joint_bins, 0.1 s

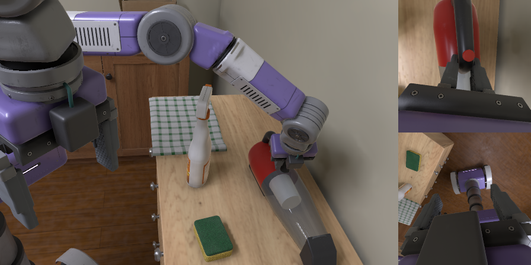R joints -42 33 -11 87 -11 72 36, 430 29 405, 0 0 -100, 0 -100 0, 94. L joints 26 66 -6 47 -45 62 -59, 520 539 123, -16 42 -89, 81 58 12, 25. Torso joints 378. Camera 677 -98 676, -44 66 -61, 80 59 6

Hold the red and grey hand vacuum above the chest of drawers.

128 129 128 127 128 128 128 255 127 122 126 141 126 122 133 0 128
